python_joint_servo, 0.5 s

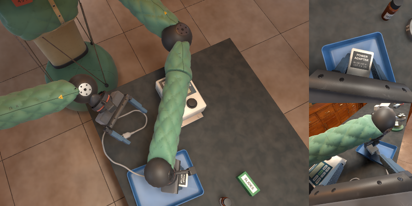R joints 107 32 -108 118 42 -53 -103, 796 48 210, 72 37 -58, 49 -87 6, 110. L joints 77 17 -75 66 -130 96 94, 1019 90 43, 26 31 -92, 75 -66 -1, 58. Torso joints 579. Camera 997 -14 992, -28 19 -94, 56 83 0
right.servo_j([1.872, 0.566, -1.892, 2.055, 0.739, -0.928, -1.796])
right.gripper.move(0.110)
left.servo_j([1.339, 0.297, -1.316, 1.152, -2.269, 1.678, 1.633])
left.gripper.move(0.058)
torso.move(0.579)

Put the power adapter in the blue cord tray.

right.servo_j([1.884, 0.583, -1.893, 2.087, 0.747, -0.939, -1.793])
left.servo_j([1.321, 0.295, -1.324, 1.141, -2.280, 1.653, 1.637])
left.gripper.move(0.048)
